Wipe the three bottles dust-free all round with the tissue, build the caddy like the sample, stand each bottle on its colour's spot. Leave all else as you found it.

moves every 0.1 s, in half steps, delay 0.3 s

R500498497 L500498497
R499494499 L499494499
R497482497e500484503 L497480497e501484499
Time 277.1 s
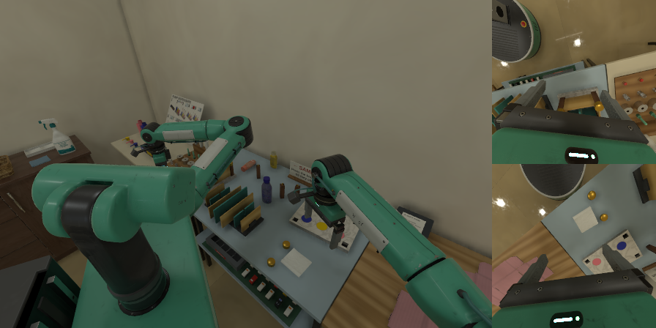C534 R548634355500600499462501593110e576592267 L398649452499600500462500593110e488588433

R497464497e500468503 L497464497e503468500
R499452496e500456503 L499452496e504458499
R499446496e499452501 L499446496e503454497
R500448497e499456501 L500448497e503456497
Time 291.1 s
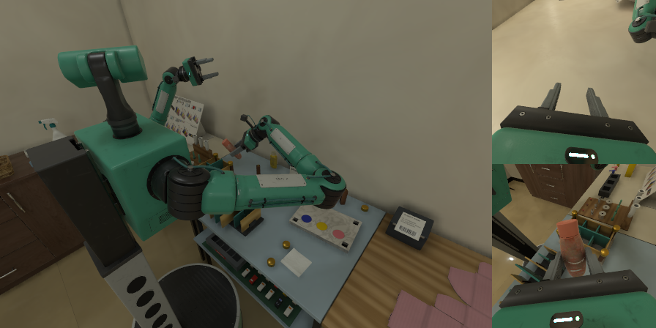C534 R475631468423562513512495599043e555611376 L465549504598488481514598511052e358629527

L500604428478490566500
L500600425481484563500
L500594425486478558500
L497586431492476549500
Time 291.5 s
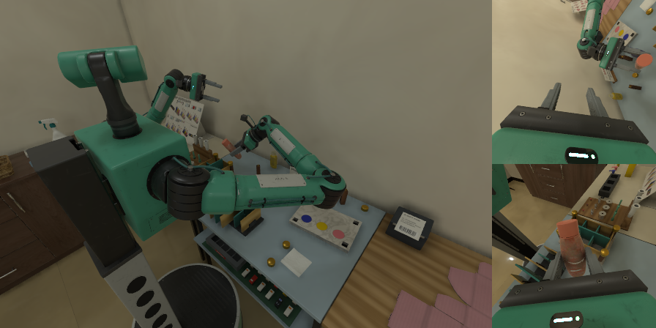C534 R475631468423562513512495599043e555611376 L467574492591534478463593492052e357620531

L497576442495476538500
L496566456500478528500
L496554467502482523500
L495542477503484517500e533486499
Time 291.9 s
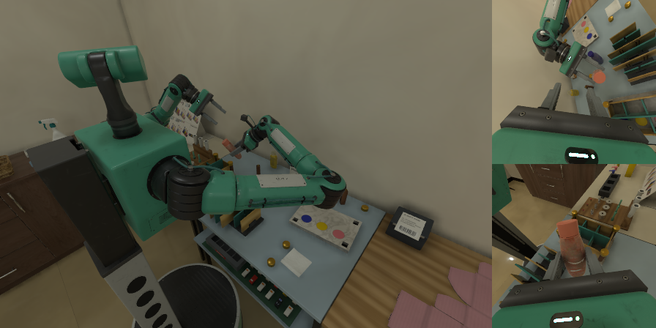C534 R475631468423562512512495599043e555611376 L467596476572568485431567474052e372612533

L495528486501488510500e514486500
L493516490501492507500
L496508493
hold
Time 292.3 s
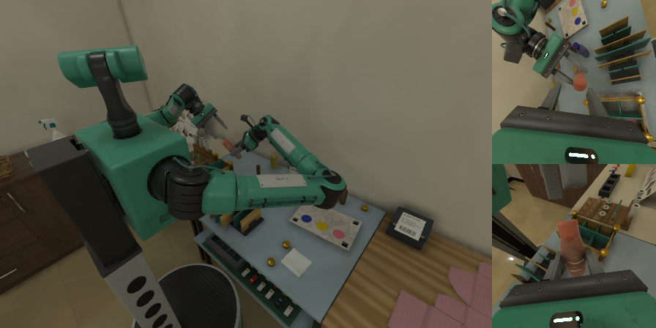C534 R475631468423562513512495599043e555611376 L467609468560580495424554463052e383609533

hold
hold
hold
hold
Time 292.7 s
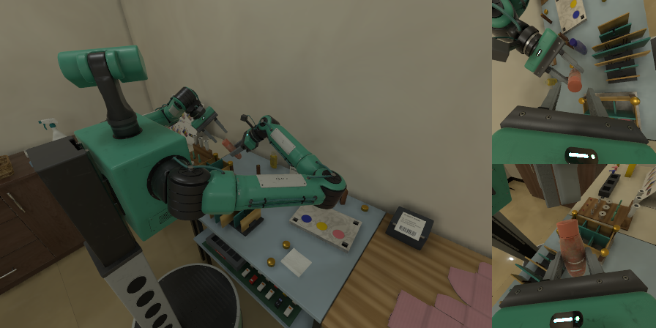C534 R475631468423562513512495599043e555611376 L466611467557582498424552461052e385608533

R499500499 L497496497
R497500500
L497498497
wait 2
L508518500
L518536502499502499500
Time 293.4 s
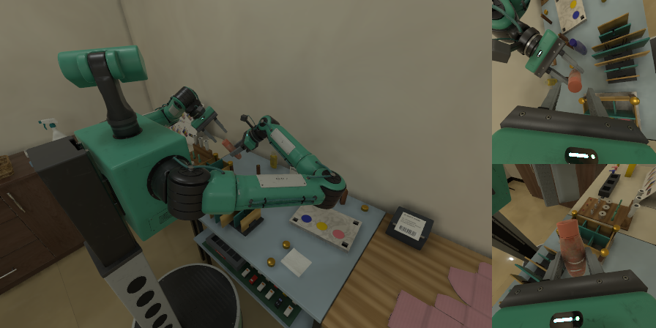C534 R475631468423562513512495599043e555611376 L466611467557582498424552461052e385608533

L517536500
L513526499
L510516496
L507508496
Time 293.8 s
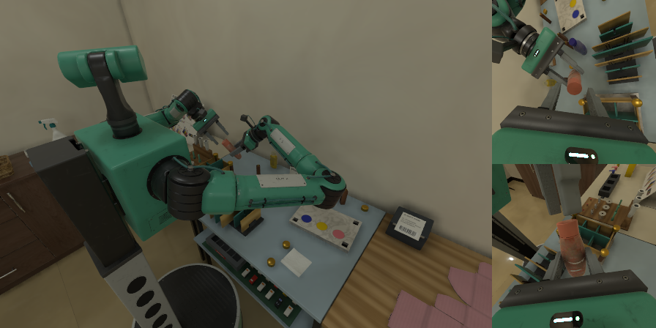C534 R475631468423562513512495599043e555611376 L468615467557582497424552461052e384612532

L503502497
L500500500
L500500500500500500460
L499498499500500500460
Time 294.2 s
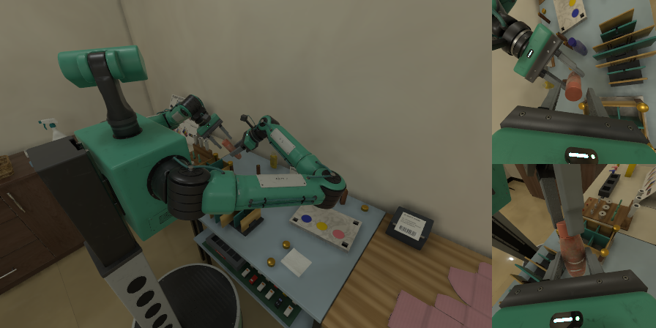C534 R475631468423562513512495599043e555611376 L471620467558582497424552462052e384615531

L497498497500500500460
hold
L499498499
hold
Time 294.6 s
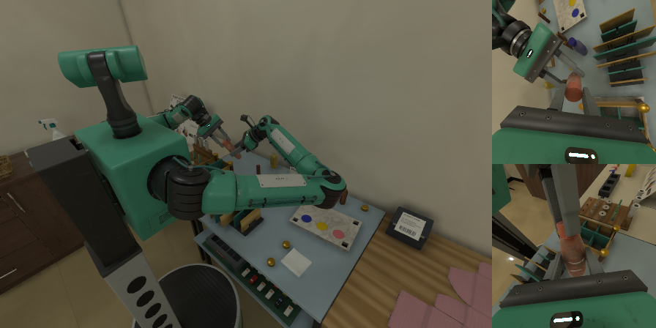C534 R475631468423562513512495599043e555611376 L471620468558582496424552461032e384615531

hold
R499498499500500500521
hold
hold
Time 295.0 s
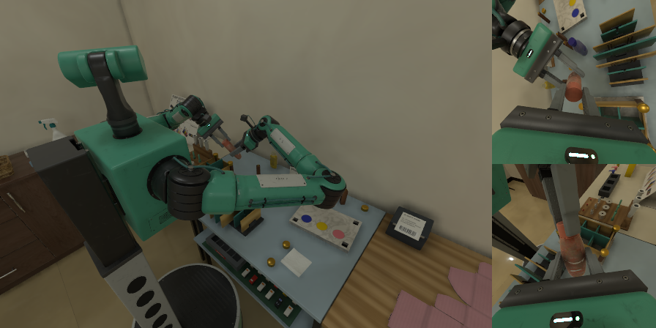C534 R475631468423562513512495599043e555611376 L471620468558582496424552461032e384615531

hold
R504494496
R533472491
R560456481496502499496
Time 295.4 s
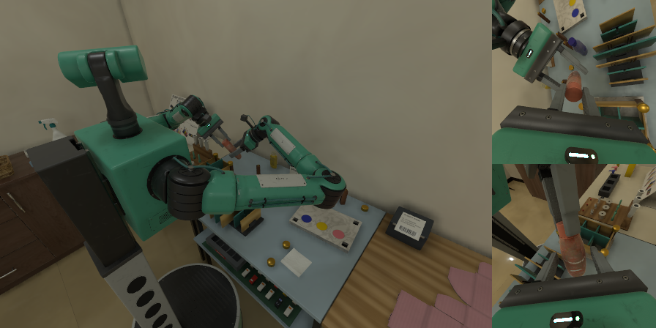C534 R475631468423562513512495599064e555611377 L471620468557582496424552461032e384615531

R560484453480516494500
R546528424463530488496
R538550407456536487496
R538552407455538485496
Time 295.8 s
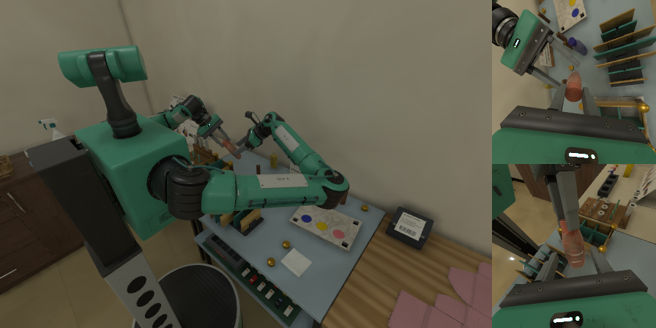C534 R482626467423563512513496599063e556608373 L471620468558582496424552461032e384615531

R540552409456542487496e506474414
R538550410458542485496
R538550410462542484496
R538550410464544482496
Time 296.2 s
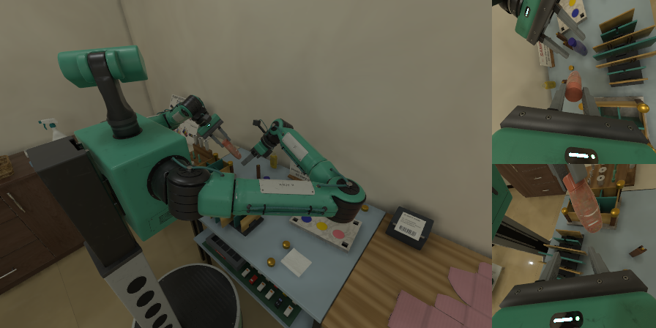C534 R492635448433573510538523589055e559604355 L471620467557582496424552461032e384615531

R538550410464546482496
R540550412466548482496
R540550409469550483496
R540548409471550481500
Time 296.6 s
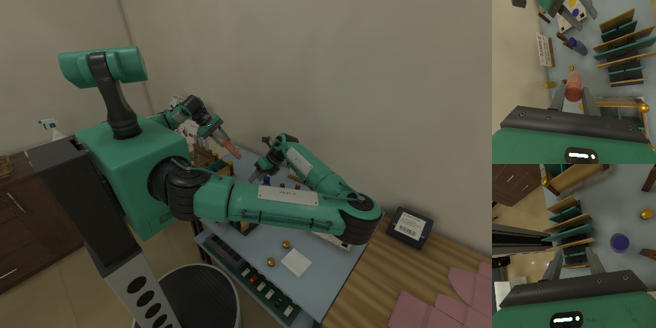C534 R502646428445583508568539562047e558599335 L471620467557582496424552461032e384615531

R538548410472550483500
R540550412473552481500
R540548412478552480500
R540548409479552478500
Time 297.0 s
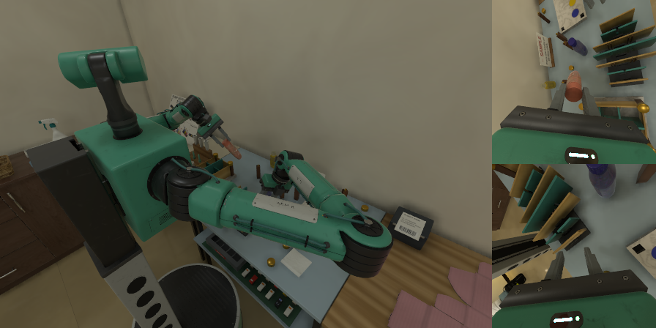C534 R511658408460591505590539521040e553597315 L471620467557582496424552461032e384615531

R540548409481554480500
R540546412483554480500
R540546412485554479500
R538546416488554479500
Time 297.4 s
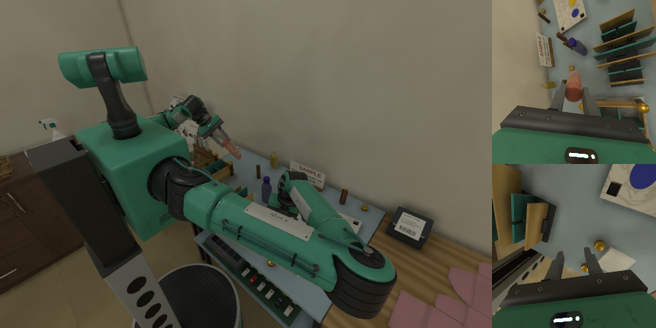C534 R520669389475597501594525477040e544595297 L471620467557582496424552461032e384615531

R531540428493544482500
R523532447495532486500
R512520472497518491500
R502510493
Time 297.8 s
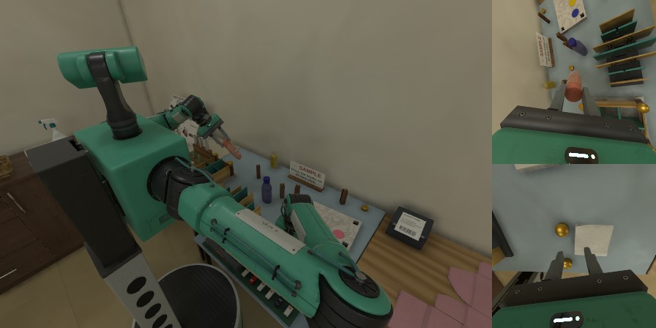C534 R529680369490599498578507438040e534590284 L471620467557582496424552461032e384615531

hold
hold
hold
hold
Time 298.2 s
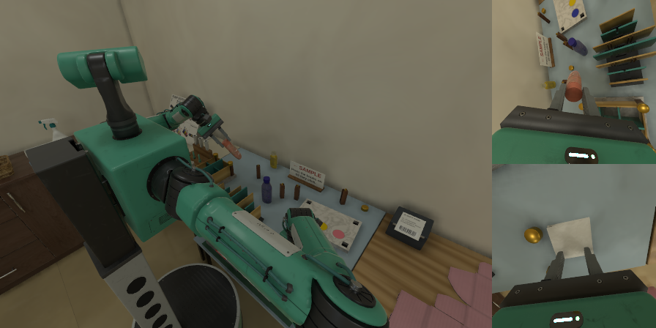C534 R533685362496600497568500427040e530588280 L471620467557582496424552461032e384615531

hold
R497498503
hold
hold
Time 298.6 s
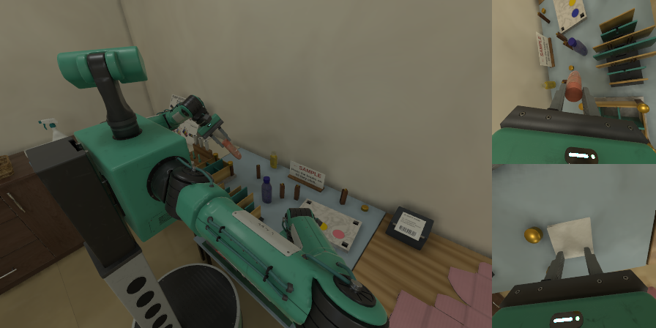C534 R533685362496600497568500427040e530588280 L471620467557582496424552461032e384615531

hold
R504510504501498496500
R510520507506496492500
R506520506506496494500
R500512500
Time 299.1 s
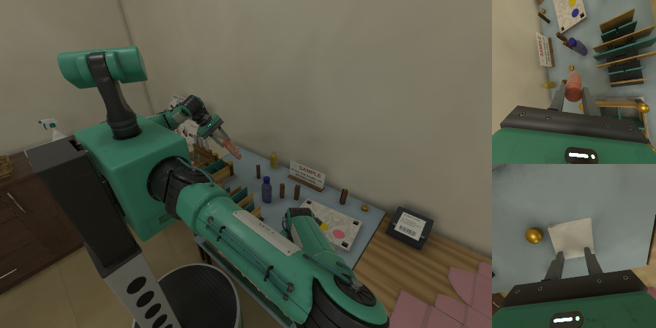C534 R533685362496600497568500427040e531588281 L471620467557582496424552461032e384615531

R497506500
hold
hold
R499502499
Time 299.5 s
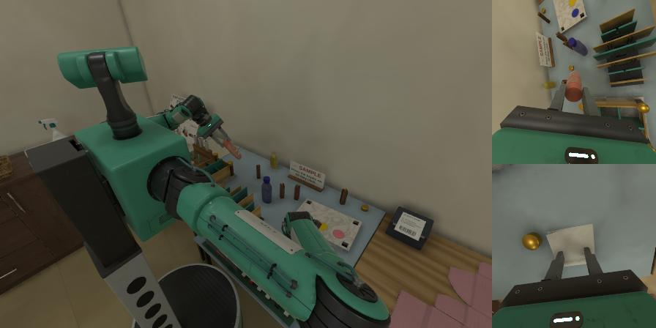C534 R534689363500600500570500429040e532589282 L471620467557582496424552461032e384615531

hold
R499502499500500500496
hold
R499502499500500500496
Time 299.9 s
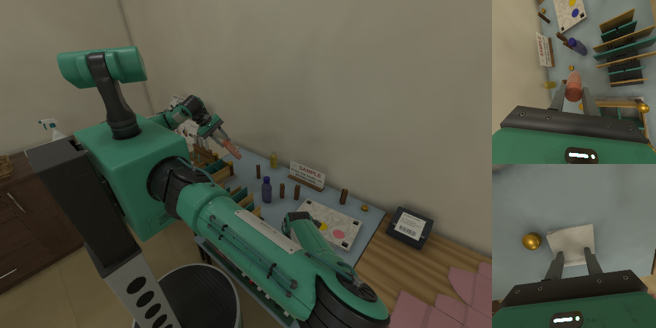C534 R534689363500600500570500429040e532589282 L471620467557582496424552461032e384615531

hold
R497502500500500500496
hold
R499502499500502500496
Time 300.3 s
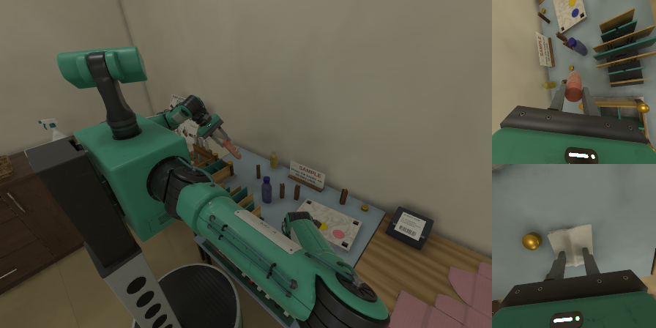C534 R534689363500600500570500429034e532589282 L471620467557582496424552461032e384615531

hold
R499502499500500500496
hold
R497502500500500500496
